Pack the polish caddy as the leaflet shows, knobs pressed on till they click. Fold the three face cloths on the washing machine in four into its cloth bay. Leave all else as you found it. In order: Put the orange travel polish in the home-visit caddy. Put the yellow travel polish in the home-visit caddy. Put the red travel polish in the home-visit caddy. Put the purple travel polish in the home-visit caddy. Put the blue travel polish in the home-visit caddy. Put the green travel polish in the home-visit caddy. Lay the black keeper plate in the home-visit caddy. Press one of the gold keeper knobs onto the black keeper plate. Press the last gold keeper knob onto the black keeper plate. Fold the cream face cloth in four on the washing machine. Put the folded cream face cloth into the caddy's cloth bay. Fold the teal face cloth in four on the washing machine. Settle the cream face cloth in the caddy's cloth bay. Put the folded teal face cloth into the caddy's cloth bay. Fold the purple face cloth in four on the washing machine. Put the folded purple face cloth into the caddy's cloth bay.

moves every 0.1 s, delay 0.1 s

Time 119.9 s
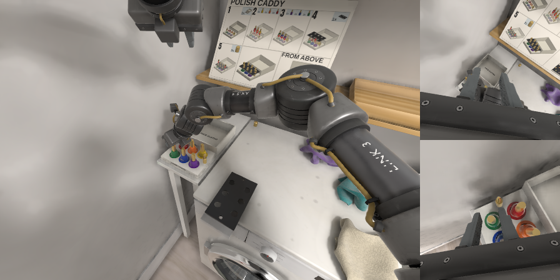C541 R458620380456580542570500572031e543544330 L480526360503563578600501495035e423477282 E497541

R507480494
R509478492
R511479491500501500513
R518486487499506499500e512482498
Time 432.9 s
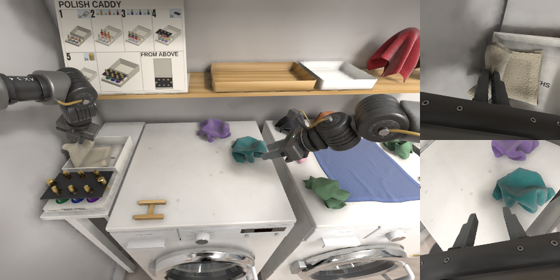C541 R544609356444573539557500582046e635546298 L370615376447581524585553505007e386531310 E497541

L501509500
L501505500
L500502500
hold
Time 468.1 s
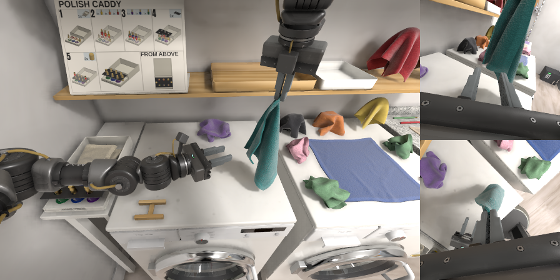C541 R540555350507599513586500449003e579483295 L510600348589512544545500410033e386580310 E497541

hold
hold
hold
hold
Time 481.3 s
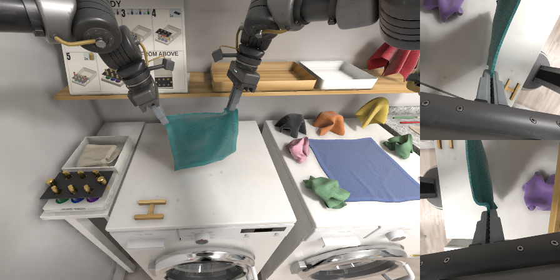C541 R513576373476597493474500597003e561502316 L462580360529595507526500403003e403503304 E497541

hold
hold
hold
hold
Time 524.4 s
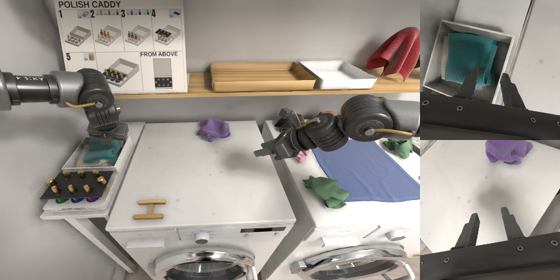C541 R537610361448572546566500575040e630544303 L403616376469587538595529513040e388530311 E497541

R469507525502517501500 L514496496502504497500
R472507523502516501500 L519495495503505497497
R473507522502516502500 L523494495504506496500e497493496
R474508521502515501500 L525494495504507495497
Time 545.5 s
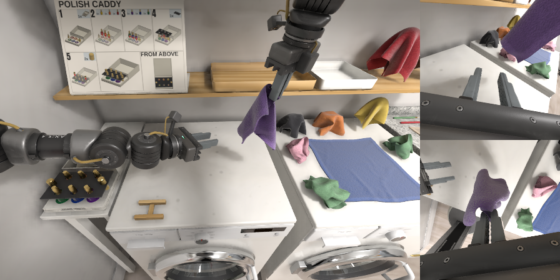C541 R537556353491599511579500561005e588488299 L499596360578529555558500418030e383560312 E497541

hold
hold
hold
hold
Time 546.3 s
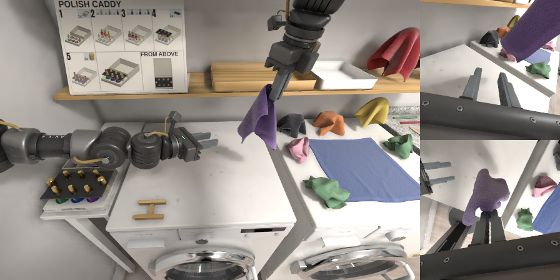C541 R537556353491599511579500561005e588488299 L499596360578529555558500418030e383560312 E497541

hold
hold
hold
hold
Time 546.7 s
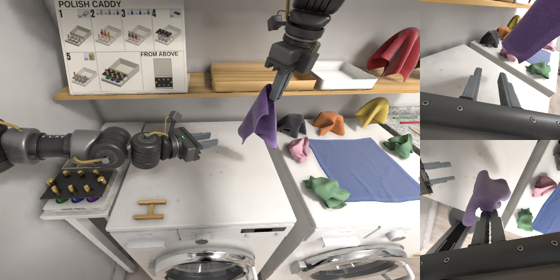C541 R537556353491599511579500561005e588488299 L499596360578529555558500418030e383560312 E497541

hold
hold
hold
hold
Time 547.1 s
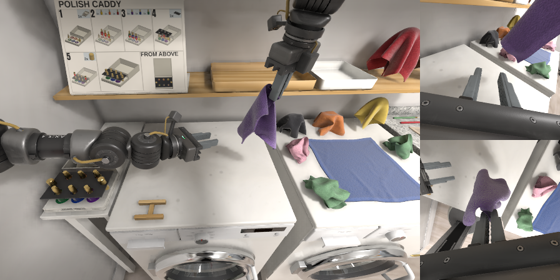C541 R537556353491599511579500561005e588488299 L499596360578529555558500418030e383560312 E497541

hold
hold
hold
hold
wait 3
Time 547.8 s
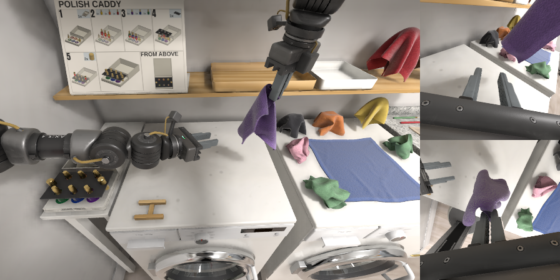C541 R537556353491599511579500561005e588488299 L499596360578529555558500418030e383560312 E497541

hold
hold
hold
hold
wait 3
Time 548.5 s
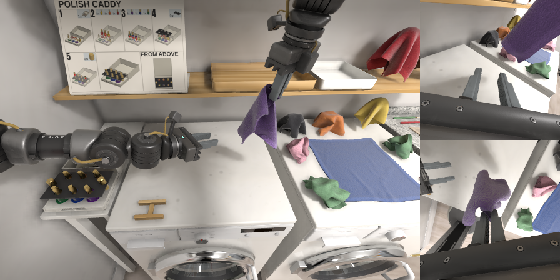C541 R537556353491599511579500561005e588488299 L499596360578529555558500418030e383560312 E497541

hold
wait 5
R500499499 L501500500500500499500
R500499499500501500500
R499498499500503500500 L502500499500501499500
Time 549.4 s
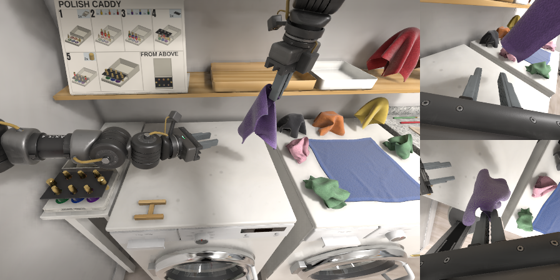C541 R537556353491599511579500561005e588488299 L499596360578529555558500418030e383561312 E497541

R499498499500504500500e498496496 L503498499501501498500
R499497499500505500500e497493494 L504498499502502497500
R499497498500506500500e497493493 L504498500502502496500
R499496498500508500500 L505497499502502496500
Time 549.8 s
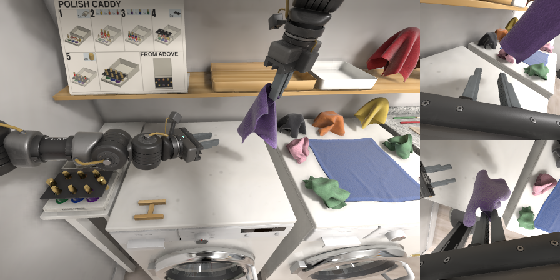C541 R537555352492599512582500557005e587487298 L500596360580526554556499417030e383562312 E497541

R499496498500510500500 L506497499502502495500
R498495498500511500500 L507496499503502495500
R498494498500513500500 L508497499503503494500
R498493497500514500500 L508496499503503493500
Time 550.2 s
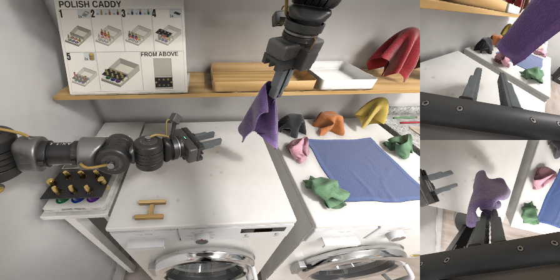C541 R537554352493599513589500546005e586486297 L502595359583520553554498416030e384567311 E497541

R498493497500515500500e494493494 L508495499503504493500
R498494496500515500500e492490491 L509495499503504493500
R498494496500516500500e492491492 L510495499504504492500
R498493496500517500500 L511495498504504491500
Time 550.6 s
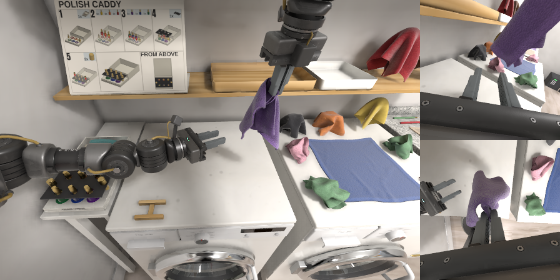C541 R536551350496599514596500528005e583483295 L506593359587510549550497413030e385572311 E497541

R498492497500517500500 L510495499504504491500
R497492497500518500500e490494494 L510495499504504491500
R497492496500518500500e488491491 L510495499504504491500
R498492495500518500500e489492492 L511494497504504491500
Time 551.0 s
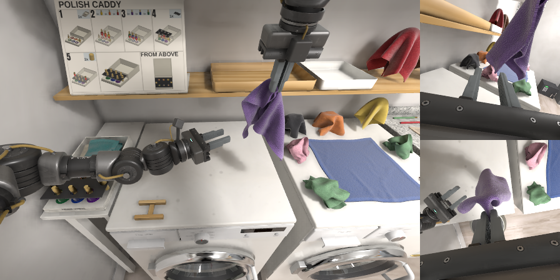C541 R535549349499599515600500505004e580481293 L510591359590497544544497410030e388579311 E497541

R498492496500518500500e490494495 L510493498504504492500
R498492496500518500500e489494494 L511495498504504492500
R498492497500518500500e487493492 L510495499504504491500
R498493496500517500500e487494493 L510496499504504491500
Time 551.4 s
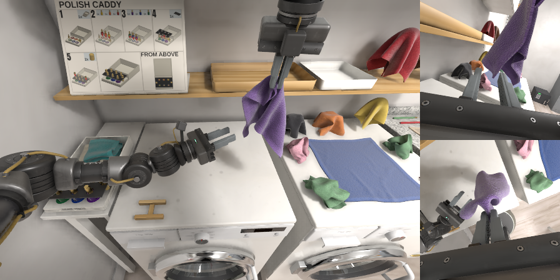C541 R534545348503599514598500480004e576478290 L514589358591484539539497408030e393585312 E497541

R497493496500516500500 L509494498504504492500
R497493496500515500500 L509495498503503493500
R498494496500515500500e489495495 L508495498503503493500
R499494496500515500500e488494492 L508497499503503493500
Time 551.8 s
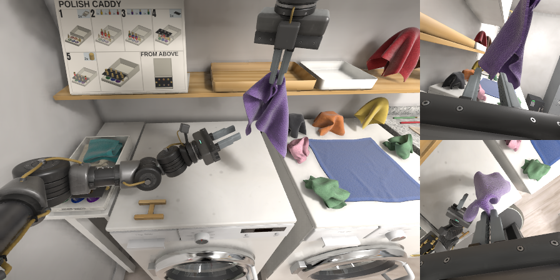C541 R533542346506599514591500459004e571476288 L518587358590472533533498406030e398591312 E497541

R499494497500514500500e489495493 L507496499503503493500
R498494497500512500500 L506497498503503494500
R498495497500511500500 L505496499503502495500
R499497498500509500500 L505497499502502495500
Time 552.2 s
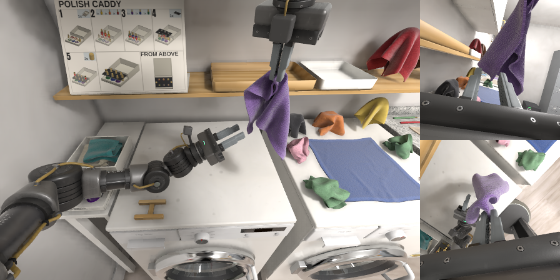C541 R533540345508599512582500443004e567474286 L521585357589463528529499404030e404595312 E497541

R499497498500508500500e493497496 L505498499501502496500
R499497498500507500500 L504498499501502497500
R499497498500506500500e493496494 L502498499501501498500
L501499499501501498500
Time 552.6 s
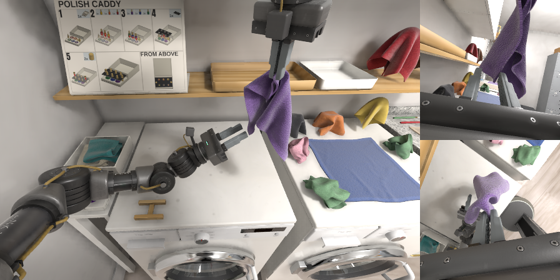C541 R532539344510599511575500434004e565473284 L523585357587457524527499404030e407598312 E497541

R500499500500502500500 L501499500
hold
hold
hold
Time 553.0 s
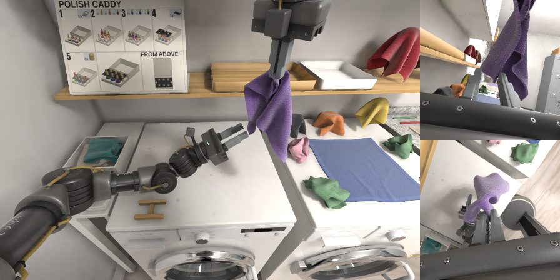C541 R532538344510599511573500431004e564473283 L523584357587456523526500403030e408598312 E497541

hold
hold
hold
hold
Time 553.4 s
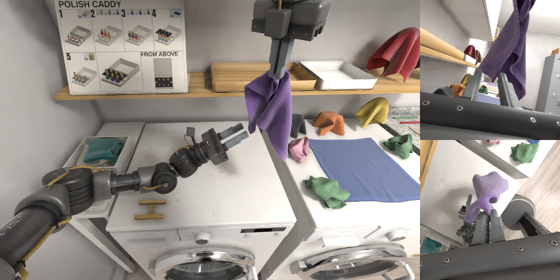C541 R532538344510599511573500431004e564473283 L523584357587456523526500403030e408598312 E497541

hold
hold
hold
hold
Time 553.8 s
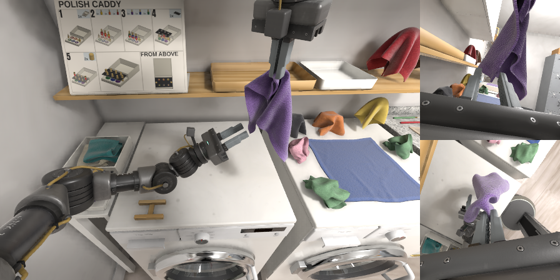C541 R532539344510599511573500431004e564473283 L523584357587456523526500403030e408598312 E497541

hold
hold
hold
hold
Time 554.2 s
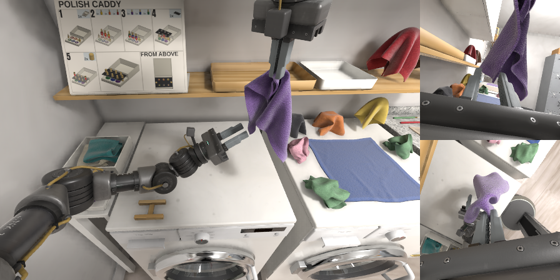C541 R532539344510599511573500431004e564473283 L523584357587456523526500403030e408598312 E497541

hold
hold
hold
hold
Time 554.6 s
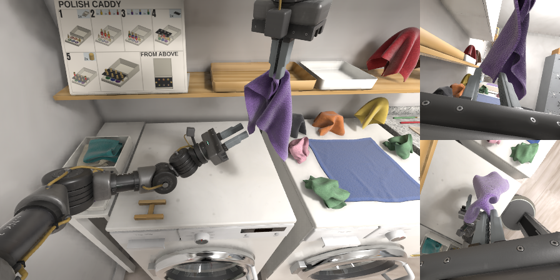C541 R532539344510599511573500431004e564473283 L523584357587456523526500403030e408598312 E497541

hold
hold
hold
hold
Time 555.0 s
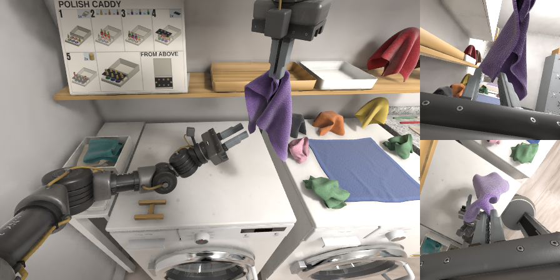C541 R532539344510599511573500431004e564473283 L523584357587456523526500403030e408598312 E497541

hold
hold
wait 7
L502502498
L504505496
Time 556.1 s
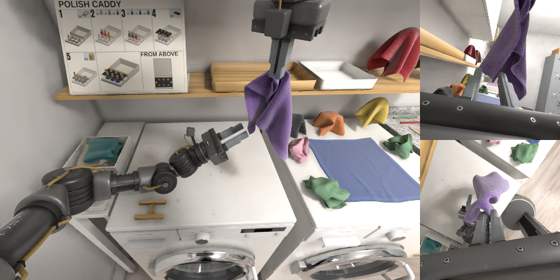C541 R532539344510599511573500431004e564473283 L523584357587456523526500403030e408598312 E497541

L505505495
L505503497
L506501498
L507500500
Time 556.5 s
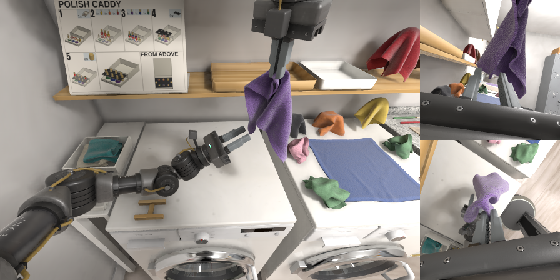C541 R532539344510599511573500431004e564473283 L525586355587456523526500403030e410600312 E497541

L509498501
L510496502
L511495502
L511494503
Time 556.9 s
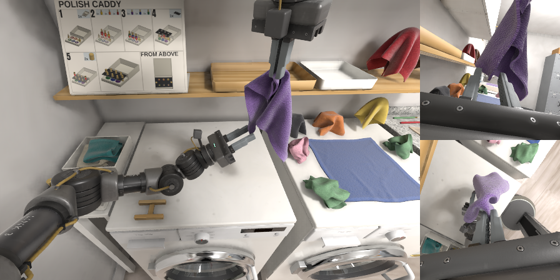C541 R532539344510599511573500431004e564473283 L529585356587456523526500403030e413600313 E497541

L508496502
hold
hold
L499500500500500500492
hold
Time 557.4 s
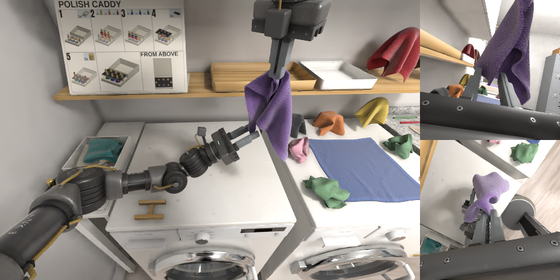C541 R532539344510599511573500431004e564473283 L531584357587456523526500403030e415599313 E497541

hold
hold
L500500499500500500493
hold
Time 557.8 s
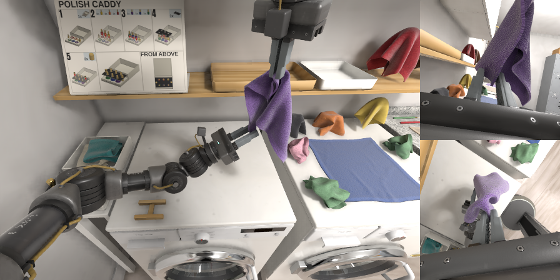C541 R532539344510599511573500431004e564473283 L531584357587456523526500403022e415599313 E497541

hold
L500500500
L500500500500500500492
hold
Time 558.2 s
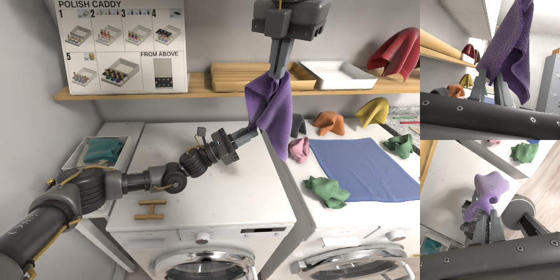C541 R532539344510599511573500431004e564473283 L531584357587456523526500403015e415599313 E497541

L500500500500500500504
hold
L500500500500500500495
hold
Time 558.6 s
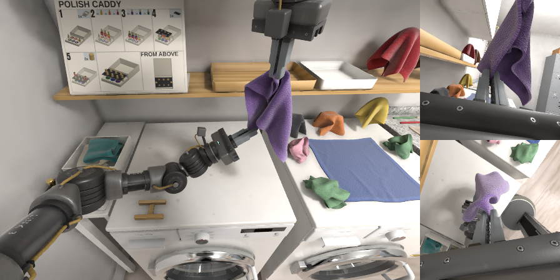C541 R532539344510599511573500431004e564473283 L531584357587456523526500403008e415599313 E497541

hold
hold
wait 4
L496496499499500505500
R500502499 L492493499497500510500e476471508
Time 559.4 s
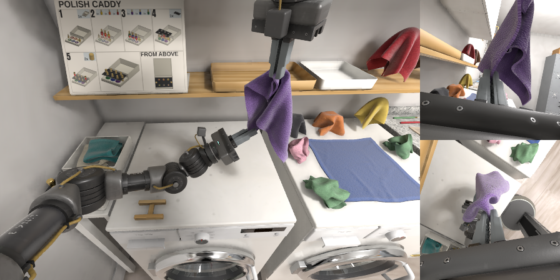C541 R532539344510599511573500431004e564473283 L531584357587456523526500403003e415599313 E497541

R500504499 L488490499497500514500
R501507500 L488491498497500514500
R502509501 L488491498497500515500
R502512501 L489492498496500514500
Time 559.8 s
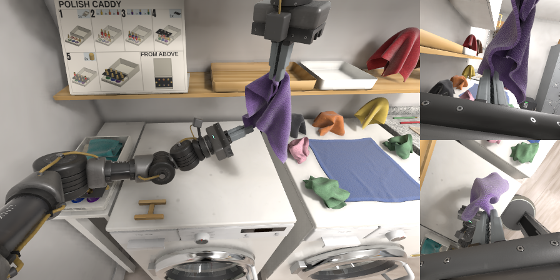C541 R532540344510599511573500431004e565473284 L527581356592471525526500403003e406587316 E497541

R502514500 L489492498496500514500
R503515500 L489492498496500514500
R503515500 L489491498497500514500
R503516500 L489492498497500514500
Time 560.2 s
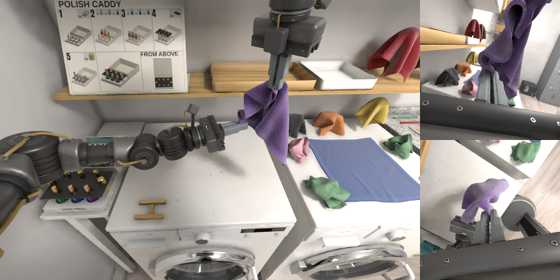C541 R533545344510599511573500431004e568475287 L523578355596490526526500403003e397572317 E497541

R503517501 L489492498496500514500
R503518501 L489492498496500514500
R502516501 L489493498496500514500
R502515500 L489493497496500514500e497457496
